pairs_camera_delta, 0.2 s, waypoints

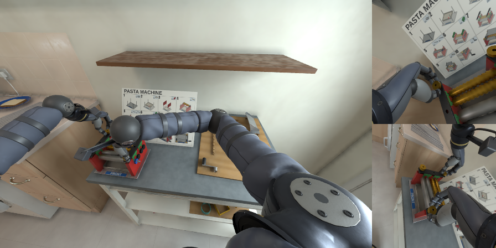R -237 126 488, -1 78 62, -70 -45 56, 19, tips 14 29 125, 24 61 125, 6 63 125, -10 41 57, -22 41 52. L -384 31 607, 0 78 63, -11 62 -77, 18, tips 15 -30 124, 24 -64 126, 7 -62 125, -10 -41 57, -21 -40 52. Base. Head -33 39. Camera 546, 0 -78 -63

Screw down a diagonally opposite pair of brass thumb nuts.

R: position x=+1 y=+0 z=+0 rotation rx=+0.5 ry=+1.5 rz=+0.5 grip=+3 thumb thumb_x=+1 thumb_y=-2 thumb_z=+0 index index_x=+0 index_y=+3 index_z=+0 middle middle_x=+0 middle_y=+2 middle_z=+0 ring ring_x=+0 ring_y=+0 ring_z=+1 little little_x=+1 little_y=+0 little_z=+0 | L: position x=+1 y=+1 z=-1 rotation rx=+0.0 ry=+0.8 rz=+0.6 grip=+3 thumb thumb_x=+0 thumb_y=+2 thumb_z=+0 index index_x=+0 index_y=-2 index_z=+0 middle middle_x=+0 middle_y=-2 middle_z=+0 ring ring_x=+0 ring_y=+1 ring_z=+0 little little_x=+0 little_y=+0 little_z=+1 | base forward=+0 left=+0 turn_left=+0.0 | head pan=+0.1 tilt=+0.0
